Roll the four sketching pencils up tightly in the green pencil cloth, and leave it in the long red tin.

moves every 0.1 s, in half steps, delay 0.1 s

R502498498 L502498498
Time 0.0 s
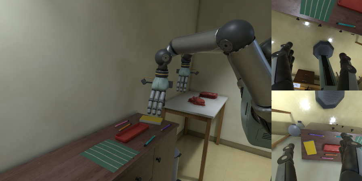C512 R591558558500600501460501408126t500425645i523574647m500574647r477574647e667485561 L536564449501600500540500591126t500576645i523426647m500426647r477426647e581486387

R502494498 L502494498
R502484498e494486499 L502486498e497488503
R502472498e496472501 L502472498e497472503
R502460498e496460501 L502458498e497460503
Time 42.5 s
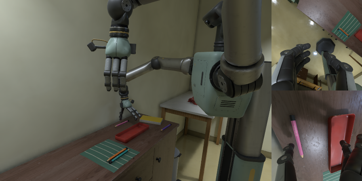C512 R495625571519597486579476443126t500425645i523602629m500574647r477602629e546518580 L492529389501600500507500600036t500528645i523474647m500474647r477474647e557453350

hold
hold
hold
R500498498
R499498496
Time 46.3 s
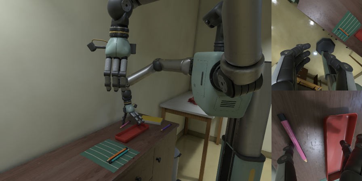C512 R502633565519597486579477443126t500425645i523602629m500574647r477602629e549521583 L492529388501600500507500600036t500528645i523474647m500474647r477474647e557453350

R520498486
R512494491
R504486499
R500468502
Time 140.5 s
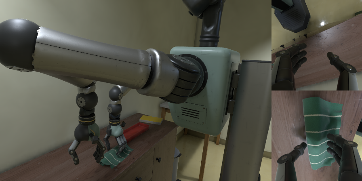C512 R481634473501600499589498454057t500462645i523536647m500536647r477536647e527517508 L464604400500600500411501453057t500538645i523463646m500463647r477463647e451502334

R498510502t500502500i500498500m500498500r500498500
R497504503t500501500
Rt500514497i500492499m500492499r500492499
Rt500527492i500485497m500486497r500486497
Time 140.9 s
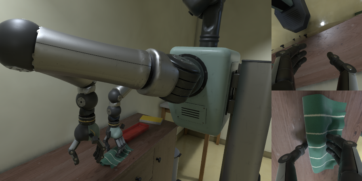C512 R480636473501600499589499454047t500468645i523533646m500533646r477533646e527518508 L464604400500600500411501453057t500538645i523463646m500463647r477463647e451502334

R502498500t500529490i500483497m500484497r500484497
Rt500518494
Rt500505500i500494500m500494500r500494500
Rt500496504i500498501m500498501r500498501
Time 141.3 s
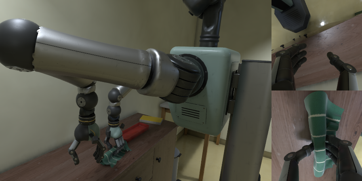C512 R480635473501600499589499454013t500489638i523520644m500520644r477521644e527518508 L464604400500600500411501453057t500538645i523463646m500463647r477463647e451502334

Rt500494504i500500501m500499501
Rt500495504r500499501
R504504501t500495503m500500501
R504506501i500500501
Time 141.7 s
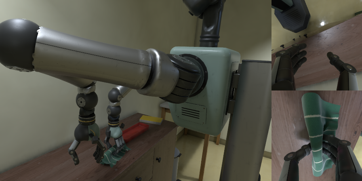C512 R480635473501600499589499454019t500483643i523520646m500520646r477521646e527518508 L464604400500600500411501453057t500538645i523463646m500463647r477463647e451502335

R504508501500500498500t500497502
R504504501r500499500
Rt500499501i500499500m500499500r500499500
Rt500497500i500502500m500502500r500502500
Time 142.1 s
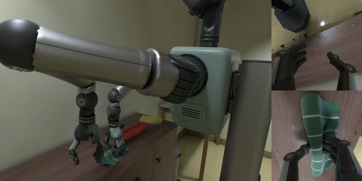C512 R480636473502600499589498454024t500479645i523521647m500521647r477521646e526518507 L464604400500600500411501453057t500538645i523463646m500463647r477463647e451502335

Rt500493500i500505500m500505500r500505500
Rt500491500i500507500m500507500r500506500
Rr500505500
hold
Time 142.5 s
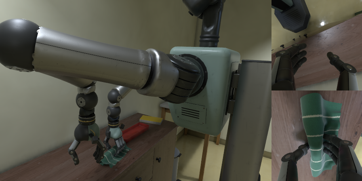C512 R480636473502600499589498454036t500473645i523526647m500527647r477526646e526519507 L464604400501600500411501453057t500538645i523463646m500463647r477463647e451502335

hold
R502502500
Rt500503500i500497500m500497500r500498500
R502504500i500498500m500498500r500499500
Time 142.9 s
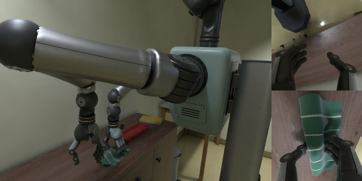C512 R480637474502600499589498454040t500470645i523528647m500528647r477528646e526519507 L464604400500600500411501453057t500538645i523463646m500463647r477463647e451502334

Rt500508498i500496499m500496499r500496499
Rt500512497i500494499m500494499r500494499
Rt500512497i500494499m500494499r500494499
R504502501t500509498i500494499m500494499r500495499
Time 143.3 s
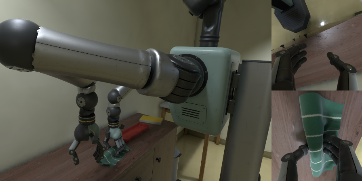C512 R480637473502600499589498454027t500479643i523523646m500524646r477524646e526519507 L464604400500600500411501453057t500538645i523463646m500463647r477463647e451502334

Rt500507498i500494499m500494499r500494499
R504504501
Rt500507498
Ri500495499m500495499
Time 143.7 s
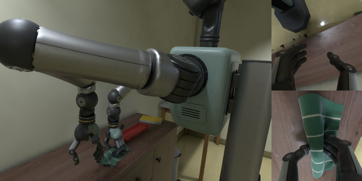C512 R480637473502600499589498454024t500480643i523521646m500522646r477522645e526519507 L464604400500600500411501453057t500538645i523463646m500463647r477463647e451502335

R502502500
hold
Rt500507499r500496500
Rt500506499
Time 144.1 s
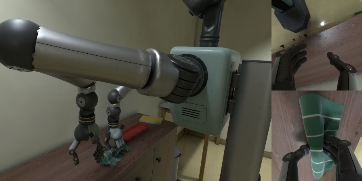C512 R480637473502600499589498454024t500479643i523521646m500521646r477522645e526519507 L464604400500600500411501453057t500538645i523463646m500463647r477463647e451502335

Rm500497500
R502504500t500505499i500497500r500497500
Rt500503500i500498500m500498500r500497500
Rt500501500i500498500m500498500r500498500
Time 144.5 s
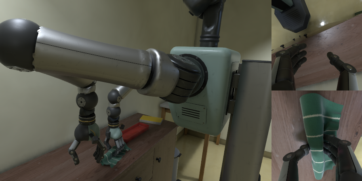C512 R480637473502600499589498454025t500479644i523522646m500522646r477522646e526519507 L464604400500600500411501453057t500538645i523463646m500463647r477463647e451502335

Rt500501500i500498500m500499500r500498500
Rt500500501
Rr500499500
Ri500499500
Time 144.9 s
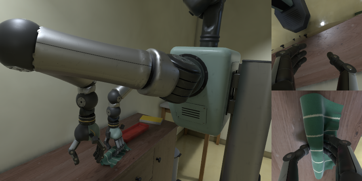C512 R480637473502600499589498454026t500479644i523522647m500522646r477522647e526519507 L464604400500600500411501453057t500538645i523463646m500463647r477463647e451502335

Rt500499500i500498500
Rt500503499i500496499m500497499r500497499
Rt500506498i500495499m500495499r500495499
R504502501t500507498i500494499
R504500501500500502500m500495499r500495499
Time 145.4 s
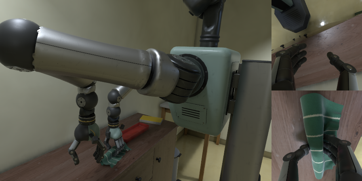C512 R480637473502600499589498454025t500479644i523522647m500522646r477522646e526519507 L464604400500600500411501453057t500538645i523463646m500463647r477463647e451502335

hold
R502498500
hold
R502496500
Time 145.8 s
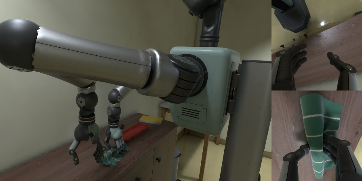C512 R480637473501600499589499454025t500478644i523521647m500521646r477522646e527519508 L464604400500600500411501453057t500538645i523463646m500463647r477463647e451502334

hold
R504494501
R504494501
R502494500t500508498
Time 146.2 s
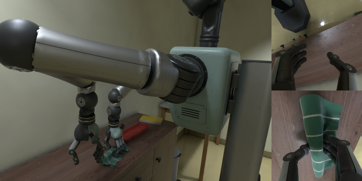C512 R480636474501600499589499454023t500479644i523520647m500520646r477521646e527518508 L464604400500600500411501453057t500538645i523463646m500463647r477463647e451502334

R502496500m500496499r500496499
R502496500i500496499
R504496501r500495499
R504496501t500504499i500497499m500497499
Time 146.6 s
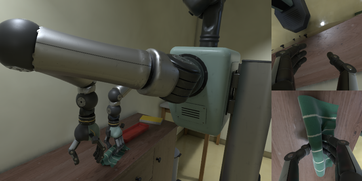C512 R480635474501600499589499454016t500483643i523517646m500518646r477519646e527518508 L464604400500600500411501453057t500538645i523463646m500463647r477463647e451502334

R502496500t500501500i500499500m500499500r500497500
R502494500t500502500i500499500m500499500
Rt500503500i500498500m500498500r500497500
Rt500504499m500497500r500497499
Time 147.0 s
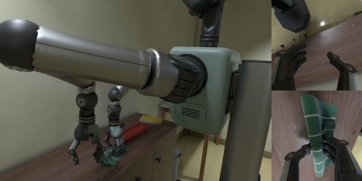C512 R480634474501600499589499454015t500484643i523516646m500517646r477517646e527517508 L464604400501600500411501453057t500538645i523463646m500463647r477463647e451502334

Rt500505499i500497499m500497500r500496499
Ri500496499m500496499
Ri500497499m500497499
Rt500503499
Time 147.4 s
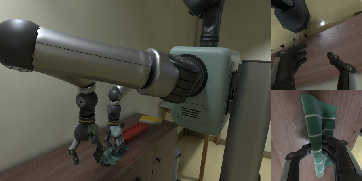C512 R480634474501600499589499454013t500485644i523515646m500516646r477516646e527517508 L464604400500600500411501453057t500538645i523463646m500463647r477463647e451502334

Rt500502500i500498500m500498500r500498500
Rt500501500i500499500m500499500r500499500
Rt500501500
R502498500t500501500
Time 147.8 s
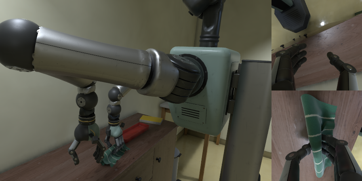C512 R480634474501600499589499454013t500484644i523515646m500515646r477516646e527517508 L464604400500600500411501453057t500538645i523463646m500463647r477463647e451502334

Rt500499500
hold
hold
Rm500500501
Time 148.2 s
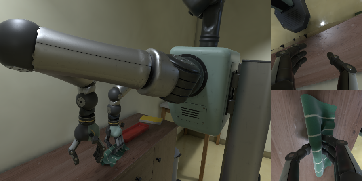C512 R480634474501600499589499454014t500483644i523515646m500515646r477516646e527517508 L464604400501600500411501453057t500538645i523463646m500463647r477463647e451502334

hold
Rt500502500m500499500
R504490501t500503499i500498500m500498499r500498500
R504482501
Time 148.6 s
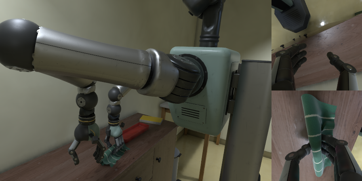C512 R480634474501600499589499454014t500483644i523515646m500515647r477516646e527517508 L464604400501600500411501453057t500538645i523463646m500463647r477463647e451502334

R502478500t500503499
R502474498
R502462500t500503499
R502452500
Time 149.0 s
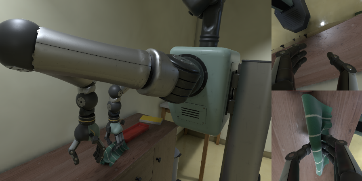C512 R480627474501600499589499454013t500484644i523514647m500515646r477515647e528513510 L464604400501600500411501453057t500538645i523463646m500463647r477463647e451502334

R503444503
R506440508
R509448523
R515462542502502500500
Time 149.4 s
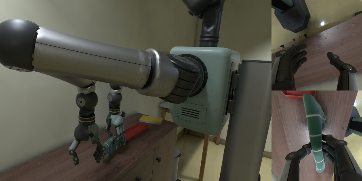C512 R480617475501600499589499454013t500484644i523514647m500515646r477515647e530507512 L464604400501600500411501453057t500538645i523463646m500463647r477463647e451502334

R523478569502504500500e533478534
R529490587502504502500e545482545
R531496597502504502500e552490551
R531500595502504502500e551494547
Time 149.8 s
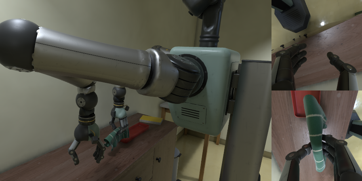C512 R485613490499600500587501451012t500484644i523514647m500515646r477515647e538501520 L464604400501600500411501453057t500538645i523463646m500463647r477463647e451502334

R531498599502504502500e552494543
R531498597503504503500e551496538
R531498595503504505500e560512544
R531498595501504504500e560520543
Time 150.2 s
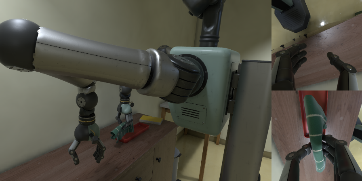C512 R491613511497600502586503449012t500484644i523514647m500515646r477515647e550500529 L464604400501600500411501453057t500538645i523463646m500463647r477463647e451502334

R531500595502506502500
R532500594503504503500e552520531
R529502589503504503500e551524528
R525508578502504502500e537518519
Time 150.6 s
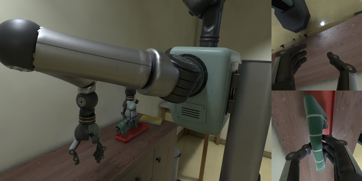C512 R499613535495600503584506446012t500484644i523514647m500515646r477515647e566505540 L464604400500600500411501453057t500538645i523463646m500463647r477463647e451502334

R515520549e511516507
R509532523502502500500e498518502
R503522505
hold
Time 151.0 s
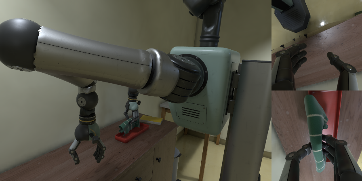C512 R501618542494600504583507444012t500484644i523514647m500515646r477515647e568508541 L464604400500600500411500453057t500538645i523463646m500463647r477463647e451502334

hold
hold
hold
hold
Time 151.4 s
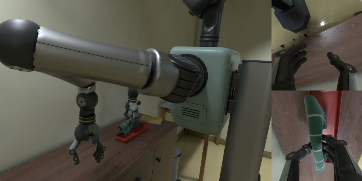C512 R501618542494600504583507444012t500484644i523514647m500515646r477515647e568508541 L464604400500600500411500453057t500538645i523463646m500463647r477463647e451502334

hold
hold
hold
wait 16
R503508507
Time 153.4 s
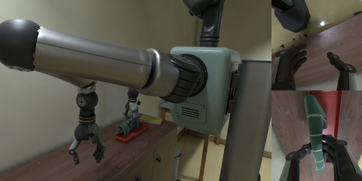C512 R501618542494600504583507444012t500484644i523514647m500515646r477515647e568508541 L464604400500600500411501453057t500538645i523463646m500463647r477463647e451502334

R503518513498502502500
R508522510
R511522505
R513522495
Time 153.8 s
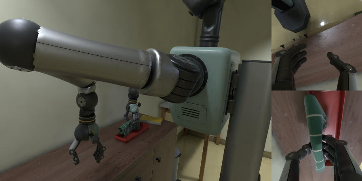C512 R502623544494600503582507444012t500484644i523514647m500515646r477515647e568511541 L464604400500600500411500453057t500538645i523463646m500463647r477463647e451502334

R514520491e503518503
R517518488e509524504
R517518488e509524504
R517516489e508520502
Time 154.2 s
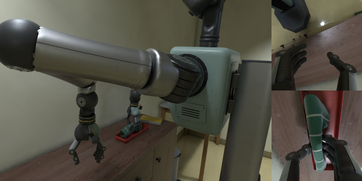C512 R505627542494600503582507444012t500484644i523514647m500515646r477515647e570514542 L464604400500600500411501453057t500538645i523463646m500463647r477463647e451502334

R517514489
R517514489
R514512491
R512512491
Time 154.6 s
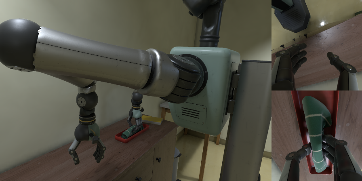C512 R507631540494600503582507444012t500484644i523514647m500515646r477515647e572517543 L464604400500600500411500453057t500538645i523463646m500463647r477463647e451502334

R510510494
hold
R504502499
R502500498
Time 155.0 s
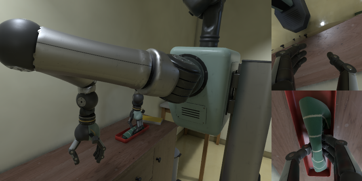C512 R509633539494600503582507444012t500484644i523514647m500515646r477515647e573518543 L464604400500600500411501453057t500538645i523463646m500463647r477463647e451502334

hold
hold
hold
hold
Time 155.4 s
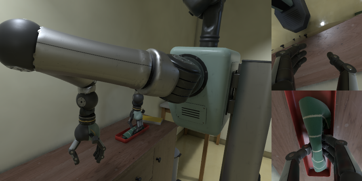C512 R509633539494600503582507444012t500484644i523514647m500515646r477515647e573518543 L464604400500600500411501453057t500538645i523463646m500463647r477463647e451502334

hold
hold
R500498500t500501500i500500499m500499500r500500499
R500498502t500495501i500505500m500504500r500504500
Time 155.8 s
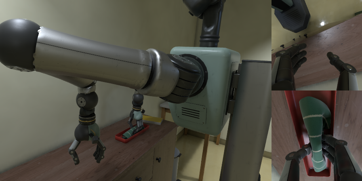C512 R509633539494600503582507444012t500484644i523514647m500515646r477515647e573518543 L464604400500600500411501453057t500538645i523463646m500463647r477463647e451502334

R498498502t500497501i500503500m500502500r500502500
Rt500493500i500505500m500505500r500505500
R500496500t500497500i500501500m500502500r500502500
R500494502t500495500i500504500m500505500r500504500
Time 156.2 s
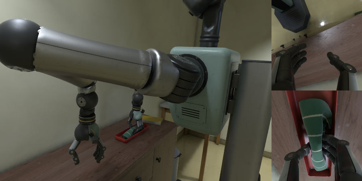C512 R508633540494600503582507444021t500480645i523519646m500518646r477519646e573518543 L464604400500600500411500453057t500538645i523463646m500463647r477463647e451502334

R500490502t500498500i500502500m500502500r500502500
R500486500t500495500i500505500m500505500r500505500
R500482498t500498500i500502500m500502500r500502500
R502478498t500496500i500505500m500505500r500504500
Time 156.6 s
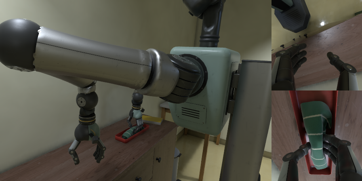C512 R508630540494600503582507444029t500476645i523522646m500522646r477523646e573517543 L464604400500600500411500453057t500538645i523463646m500463647r477463647e451502334

R502472498t500498500i500502500m500502500r500502500
R502466500t500495500i500505500m500505500r500505500
R502460498t500498500i500502500m500501500r500502500
R507442495t500495500i500504500m500504500r500504500
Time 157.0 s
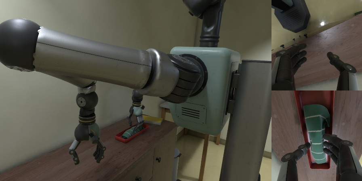C512 R508623540493600503582507444037t500472645i523527647m500527647r477527646e575513544 L464604400500600500411500453057t500538645i523463646m500463647r477463647e451502334

R516426491t500498500i500501500m500501500r500501500
R540428476t500495500i500504500m500505500r500504500e538458505
R567438458t500499500i500502500m500502500r500502500
R584446447500500498500t500496500i500505500m500504500r500505500
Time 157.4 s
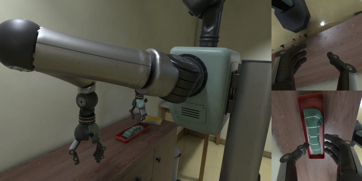C512 R514610536493600503582507444043t500469645i523529647m500530647r477529647e582507545 L464604400501600500411501453057t500538645i523463646m500463647r477463647e451502334

R591450443t500498500i500502500m500501500r500502500
R591450443t500495500i500504500m500504500r500504500
R584454446500500500500t500493500i500507500m500507500r500507500
R553472465t500490500i500510500m500510500r500510500
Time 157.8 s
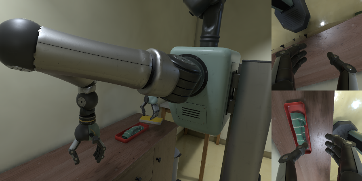C512 R533599524493600504582508444049t500465645i523533647m500533647r477533647e599503546 L464604400500600500411501453057t500538645i523463646m500463647r477463647e451502334

Rt500491500i500509500m500509500r500509500
hold
hold
Ri500501500r500501500
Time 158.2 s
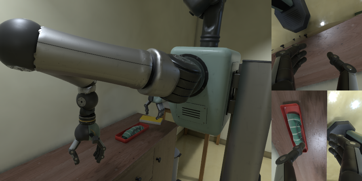C512 R537597521494600504582507444068t500457645i523542647m500542647r477543647e604503546 L464604400500600500411501453057t500538645i523463646m500463647r477463647e451502335

hold
R505498497
R505498497
R502498498
